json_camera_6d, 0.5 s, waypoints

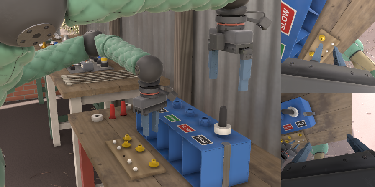R 209 -34 820, 2 96 29, 37 27 -89, 110. L 33 121 1123, 3 96 29, -73 22 -64, 32. Base. Camera 611, -2 -96 -29
{"right": {"position": [0.209, -0.034, 0.820], "rotation": [0.929, -0.126, 0.349, 0.371, 0.266, -0.890], "gripper": 0.110}, "left": {"position": [0.033, 0.121, 1.123], "rotation": [0.680, 0.195, -0.706, -0.732, 0.222, -0.644], "gripper": 0.032}, "base": [0.000, 0.000, 0.000]}

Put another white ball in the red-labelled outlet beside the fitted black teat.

{"right": {"position": [0.210, -0.034, 0.820], "rotation": [0.929, -0.125, 0.349, 0.371, 0.265, -0.890], "gripper": 0.110}, "left": {"position": [-0.020, 0.224, 1.161], "rotation": [0.974, 0.044, -0.222, -0.225, 0.293, -0.929], "gripper": 0.032}, "base": [0.000, 0.000, 0.000]}
